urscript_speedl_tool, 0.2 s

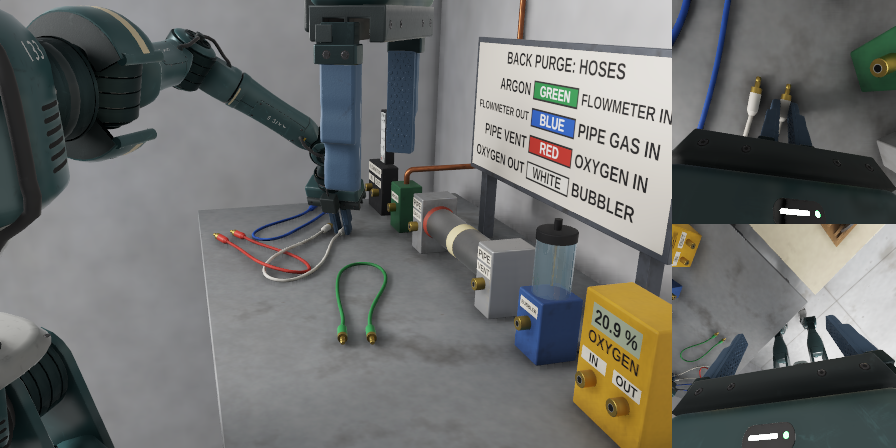R 26 87 429, 0 100 0, -37 0 -93, 110. L 13 422 1283, 16 91 39, 93 0 -37, 12. Base. Camera 1288, 0 31 95, 100 0 0

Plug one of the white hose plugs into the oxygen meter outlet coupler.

speedl(in_tool([0.000, 0.000, 0.000, 0.00, 0.00, 0.00]), a=5) # right
rq_move(0) # right
speedl(in_tool([0.016, 0.002, -0.036, 0.00, 0.00, 0.00]), a=5) # left
rq_move(255) # left
set_base([0.000, 0.000, 0.00])
